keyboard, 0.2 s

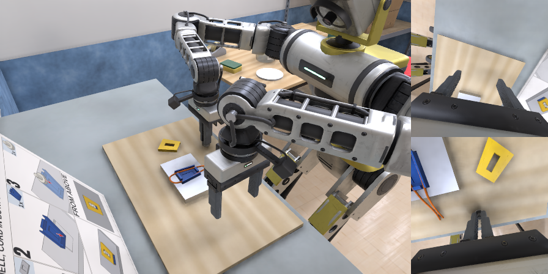R -2 518 691, 0 100 0, -51 0 86, 8. L 54 436 388, 0 100 0, -82 0 -58, 80. Base. Camera 555, 0 60 80, 100 1 0

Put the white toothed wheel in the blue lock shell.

R> a1 r21 s1 x8
